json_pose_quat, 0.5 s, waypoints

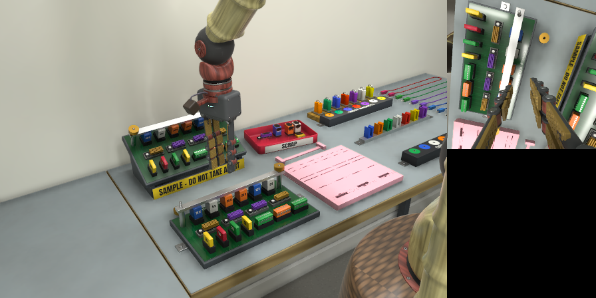R 562 89 124, -1 -1 -100, 97 25 -1, 34. Base. Camera -160 514 589, 77 -45 -46, -53 -84 -6
{"arm": {"position": [0.562, 0.089, 0.124], "rotation": [0.000, -0.612, -0.791, 0.005], "gripper": 0.034}, "base": [0.000, 0.000, 0.000]}

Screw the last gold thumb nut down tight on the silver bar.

{"arm": {"position": [0.589, 0.175, 0.090], "rotation": [0.005, -0.153, -0.988, 0.003]}}
